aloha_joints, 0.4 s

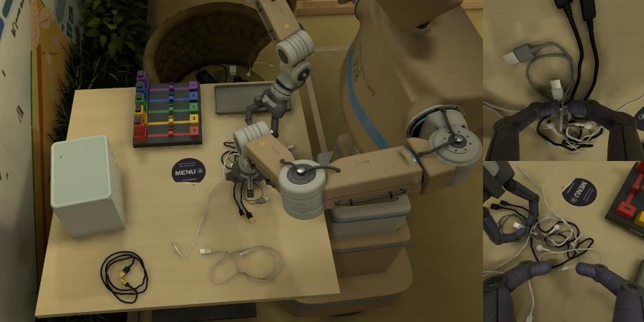R joints 99 8 -116 129 -66 -43 -90, 355 -76 77, 48 25 -84, 45 -89 0, 31, tips 0 -24 130, 0 23 131. L joints 85 8 -104 82 -59 -1 -19, 390 36 8, -1 -26 -97, 100 -6 0, 9, tips 0 13 130, 0 -13 131. Torso joints 445. Base. Camera 510 737 1124, -8 -57 -82, -99 13 1
[1.475, 0.137, -1.823, 1.435, -1.035, -0.016, -0.340, 0.07, 0.000, 0.013, 0.130, 0.000, -0.013, 0.131, 1.727, 0.137, -2.026, 2.247, -1.154, -0.747, -1.564, 0.24, 0.000, -0.024, 0.130, 0.000, 0.023, 0.131, 0.445, 0.000, 0.000, 0.000]

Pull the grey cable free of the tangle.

[1.476, 0.137, -1.823, 1.435, -1.035, -0.017, -0.340, 0.00, 0.000, 0.006, 0.130, 0.000, -0.006, 0.131, 1.727, 0.137, -2.026, 2.248, -1.153, -0.748, -1.564, 0.24, 0.000, -0.023, 0.130, 0.000, 0.023, 0.130, 0.445, 0.000, 0.000, 0.000]
